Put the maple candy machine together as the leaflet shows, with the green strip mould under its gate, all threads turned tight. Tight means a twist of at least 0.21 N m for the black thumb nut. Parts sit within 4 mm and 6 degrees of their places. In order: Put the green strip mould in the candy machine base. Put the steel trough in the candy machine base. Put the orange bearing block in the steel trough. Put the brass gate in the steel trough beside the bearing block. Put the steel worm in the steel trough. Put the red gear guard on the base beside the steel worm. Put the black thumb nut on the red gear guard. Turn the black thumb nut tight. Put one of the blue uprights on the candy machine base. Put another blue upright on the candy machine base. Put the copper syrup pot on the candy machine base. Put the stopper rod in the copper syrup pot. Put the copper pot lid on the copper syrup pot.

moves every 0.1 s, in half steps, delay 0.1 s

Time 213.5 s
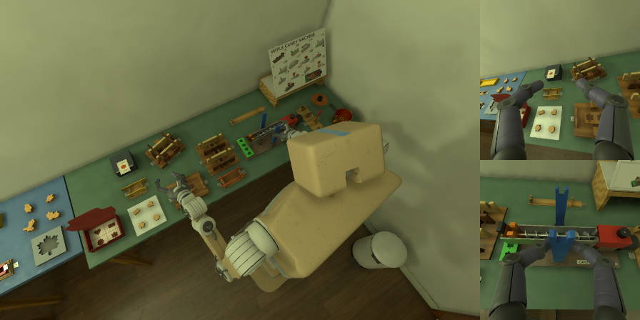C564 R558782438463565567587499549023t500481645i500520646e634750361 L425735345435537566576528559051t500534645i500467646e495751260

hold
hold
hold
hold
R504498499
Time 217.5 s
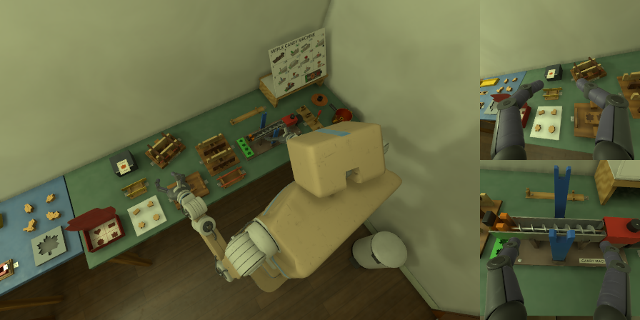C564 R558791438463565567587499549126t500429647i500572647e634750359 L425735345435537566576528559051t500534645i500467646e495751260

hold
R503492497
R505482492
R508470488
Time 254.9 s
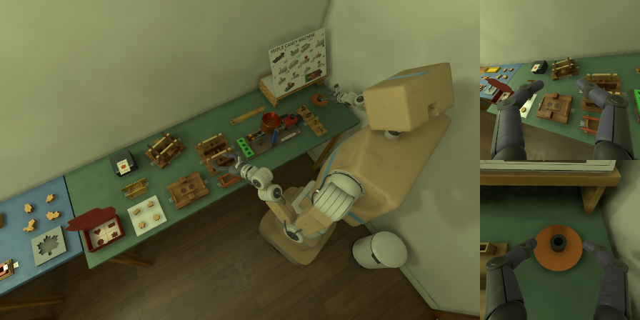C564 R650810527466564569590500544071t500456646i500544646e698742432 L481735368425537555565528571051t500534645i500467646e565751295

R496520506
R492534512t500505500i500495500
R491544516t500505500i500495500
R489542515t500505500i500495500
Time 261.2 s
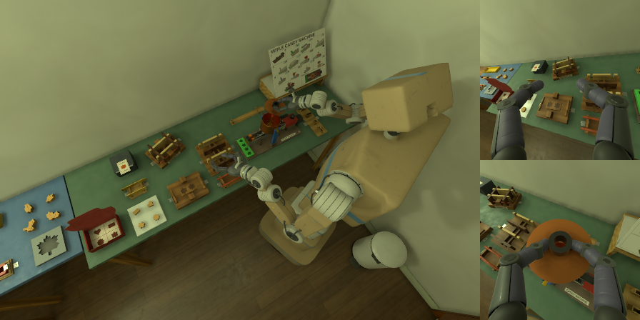C564 R554749454430560539553507585028t500477645i500522646e654744436 L481735368425537555565528571051t500534645i500467646e565751295

R504516499
hold
hold
hold
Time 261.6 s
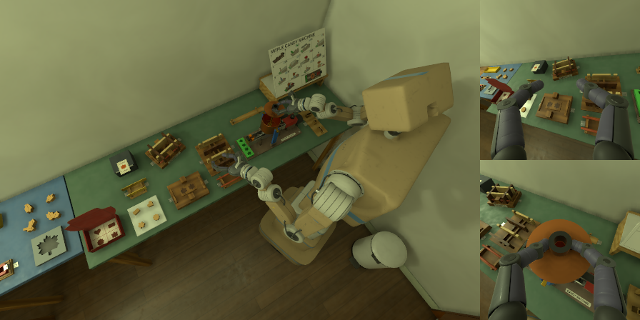C564 R554752454430560538553507585028t500477645i500522646e656745434 L481735368425537555565528571051t500534645i500467646e565751295

R504498499
hold
R504500499500502500500
R504506500500504500500
R504526500e507494519
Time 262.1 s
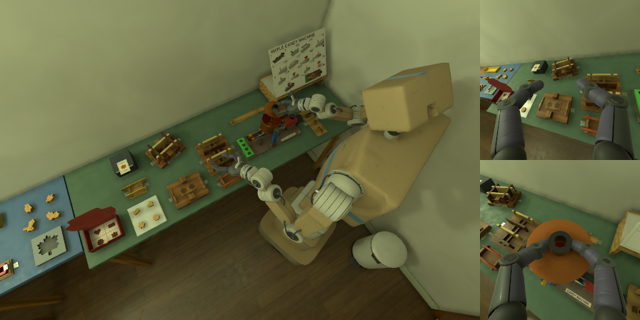C564 R554753454430560539553507585028t500477645i500522646e656745434 L481735368425537555565528571051t500534645i500467646e565751295

R504546499e513500506
R500550494e508504493
R494540489500500500500e498506488
R489532489e491504488
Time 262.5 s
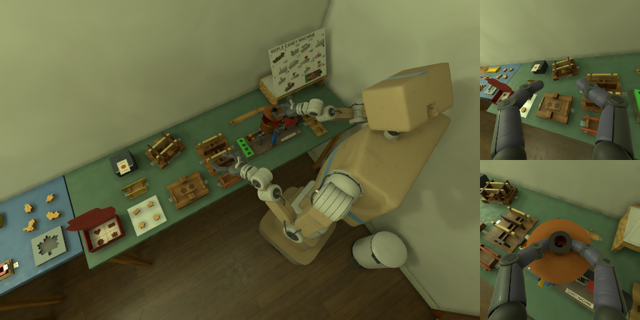C564 R554761454431560540554507584028t500477645i500522646e658745436 L481735368425537555565528571051t500534645i500467646e565751295

R488530492
R491526493
R495524493
R498516494
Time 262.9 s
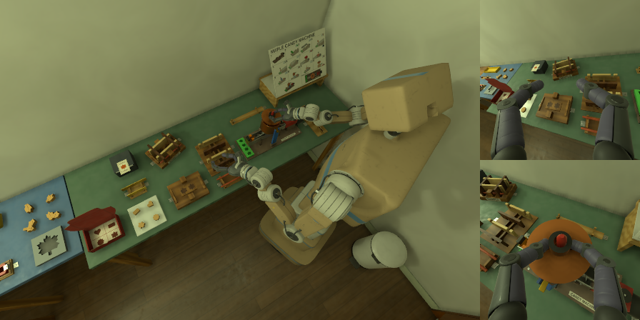C564 R551767453431560540554507584028t500477645i500522646e657746434 L481735368425537555565528571051t500534645i500467646e565751295

R501508497
hold
R504500499
R507500502
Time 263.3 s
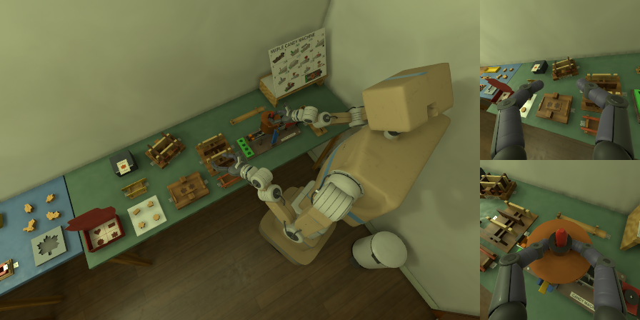C564 R550771452431560540554507584028t500478645i500522646e657746433 L481735368425537555565528571051t500534645i500467646e565751295

R510500503
R510500503
R507500502
R504502500
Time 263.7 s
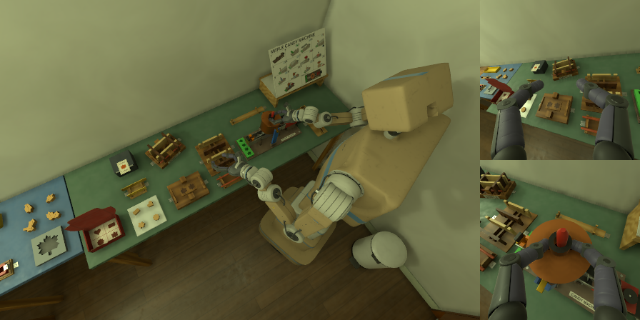C564 R551772453431560540554507584028t500477645i500522646e658746433 L481735368425537555565528571051t500534645i500467646e565751295

R504504499
R504504499
R502502499
R502502499
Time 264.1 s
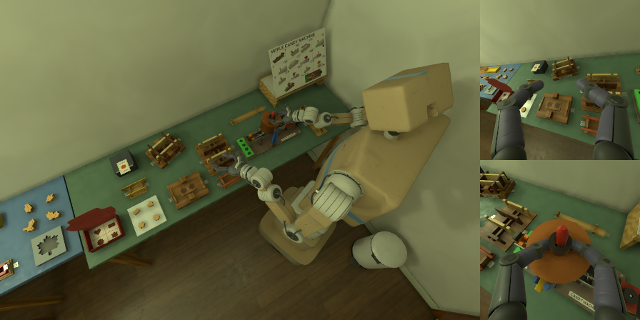C564 R552773453431560540554507584028t500477645i500522646e659746432 L481735368425537555565528571051t500534645i500467646e565751295

R501502497
hold
hold
hold
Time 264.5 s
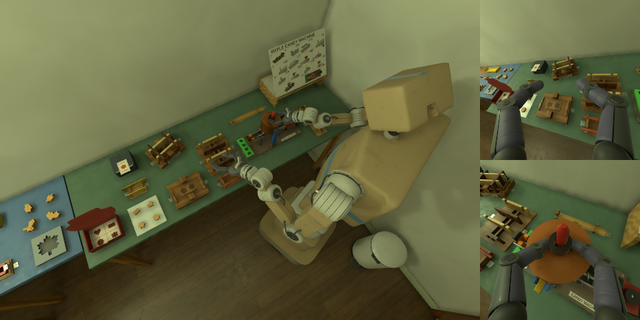C564 R551774453431560540554507584028t500477645i500522646e659747432 L481735368425537555565528571051t500534645i500467646e565751295

hold
hold
R504498500
hold
R504496500
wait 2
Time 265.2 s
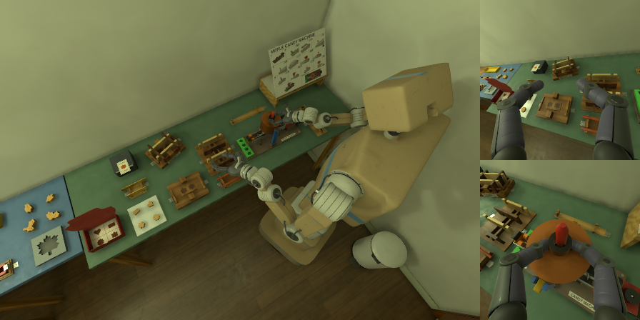C564 R552774453431560540554507584028t500477645i500522646e659747432 L481735368425537555565528571051t500534645i500467646e565751295

Rt500524490i500464482
Rt500508497i500487496
Rt500499500i500501500
Rt500497500i500503500
Rt500496500i500504500
R504498499t500492500i500508500
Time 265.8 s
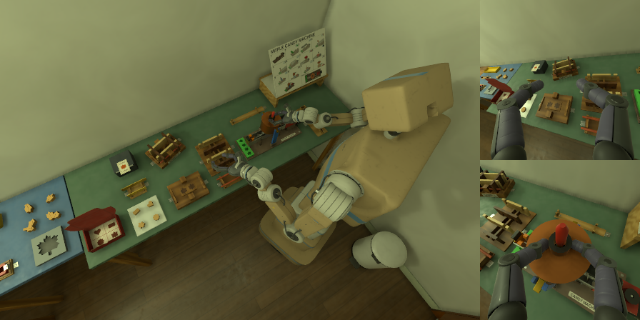C564 R552774453431560540554507584033t500475645i500525646e659747432 L481735368425537555565528571051t500534645i500467646e565751295

hold
Ri500505500
Rt500499501
hold
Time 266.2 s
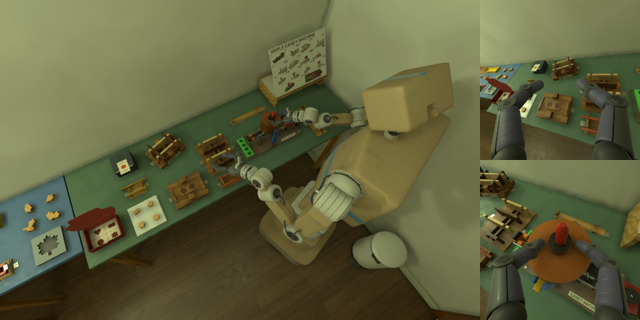C564 R552774453431560540554507584048t500467645i500532646e659747432 L481735368425537555565528571051t500534645i500467646e565751295

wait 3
R502494499
R507484497
R514470493
R524452489e505492519
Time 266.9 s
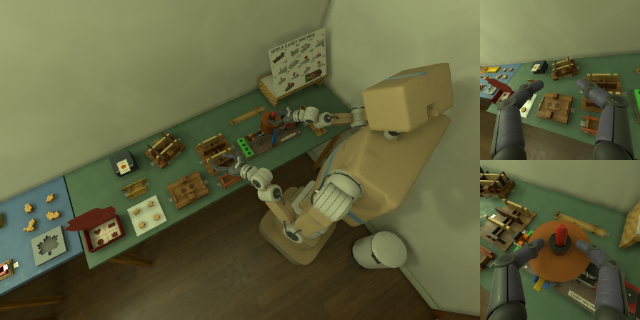C564 R552773453431560540554507584048t500468646i500532646e659747432 L481735368425537555565528571051t500534645i500467646e565751295

R528438489e504486533
R536432499506502500500e501474553
R544430514510502498500e499456577
R557434543514504497500e514450582
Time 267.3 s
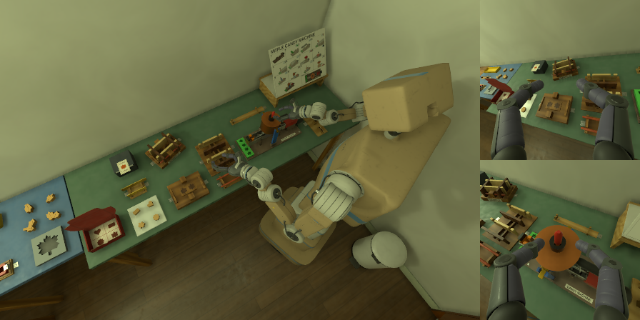C564 R559760452431559542555505584048t500468646i500532646e661744439 L481735368425537555565528571051t500534645i500467646e565751295

R565440570518504497500
R567446582518504497500
R566450584519504499500
R563456583520504501500e561546430
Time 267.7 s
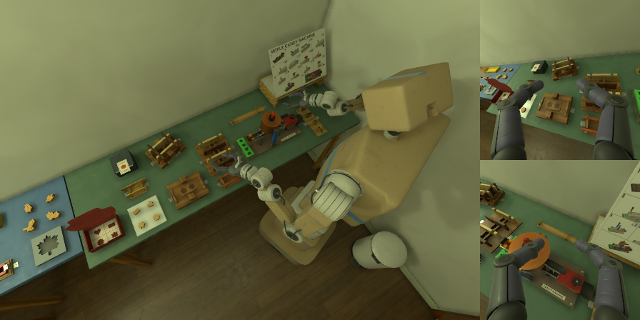C564 R571748466433555550556494582048t500468646i500532646e669737451 L481735368425537555565528571051t500534645i500467646e565751295

R564460585523506500500e551546419
R560468576522506500500
R552472566520506503500
R551472558520506503500
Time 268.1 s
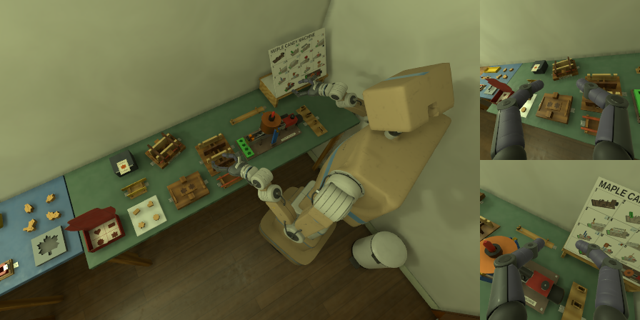C564 R582742481435548558559484579048t500468646i500532646e680745437 L481735368425537555565528571051t500534645i500467646e565751295

R553470551520508503500e549480518
R546472538516508503500e540484515
R537476525513506501500
R522484513
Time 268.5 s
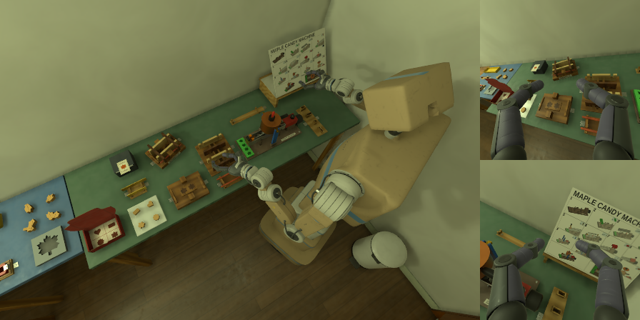C564 R593736491437539567562475574048t500468646i500532646e689742439 L481735368425537555565528571051t500534645i500467646e565751295

hold
hold
hold
hold
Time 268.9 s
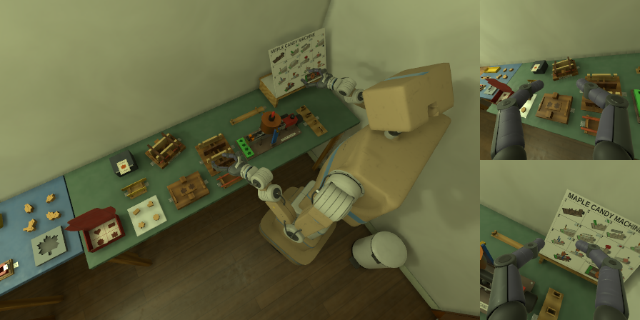C564 R595735494438537569564472572048t500468646i500532646e692741439 L481735368425537555565528571051t500534645i500467646e565751295

hold
hold
R500498496
hold
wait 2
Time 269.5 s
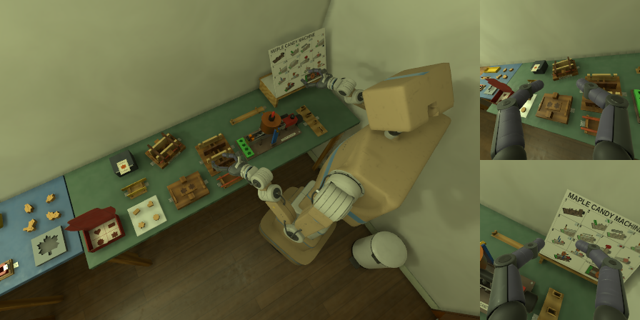C564 R595735493438537569564472572048t500468646i500532646e691742438 L481735368425537555565528571051t500534645i500467646e565751295

hold
hold
hold
hold
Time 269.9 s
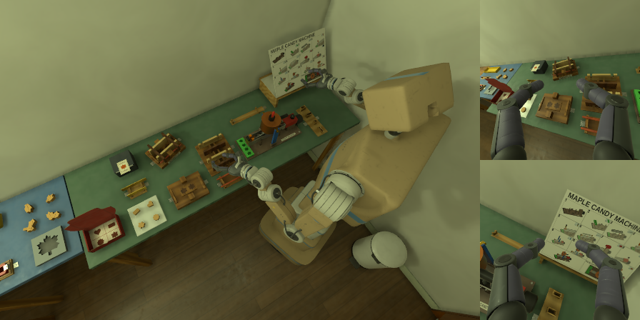C564 R595735493438537569564472572048t500468646i500532646e691742438 L481735368425537555565528571051t500534645i500467646e565751295

hold
hold
hold
hold
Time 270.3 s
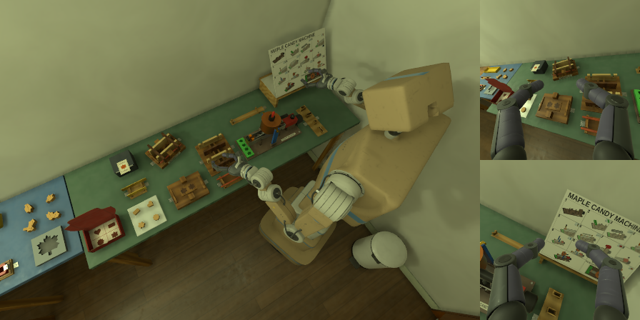C564 R595735493438537569564472572048t500468646i500532646e691742438 L481735368425537555565528571051t500534645i500467646e565751295

done
